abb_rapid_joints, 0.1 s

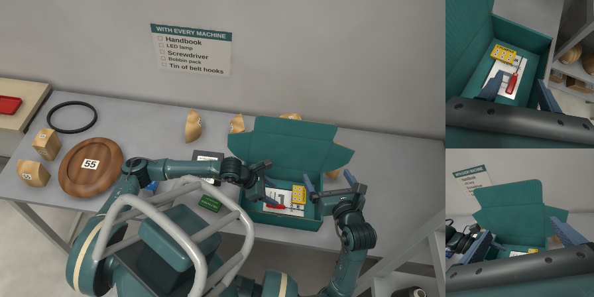R joints 25 30 24 137 -118 90 1, 445 -279 1144, 87 41 -27, 43 -90 1, 110. L joints 70 13 -76 96 -114 56 8, 457 -149 948, 20 -68 -70, -95 -30 1, 61. Torso joints 369. Base. Camera -124 -139 1964, 56 17 -81, 30 -95 2
T_ROB_R: MoveAbsJ [25.1,30.4,23.9,137.3,-118.2,90.1,0.5], vmax, fine, tool0;
T_ROB_R: g_MoveTo 110.0;
T_ROB_L: MoveAbsJ [69.8,12.8,-75.6,96.1,-113.6,56.2,7.7], vmax, fine, tool0;
T_ROB_L: g_MoveTo 61.2;
Set_torso [368.7];
Set_base [0.0,0.0,0.0];

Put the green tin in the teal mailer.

T_ROB_R: MoveAbsJ [25.1,30.5,23.9,137.3,-118.2,90.1,0.6], vmax, fine, tool0;
T_ROB_L: MoveAbsJ [69.2,17.2,-75.7,106.7,-123.9,61.1,24.9], vmax, fine, tool0;
T_ROB_L: g_MoveTo 96.7;
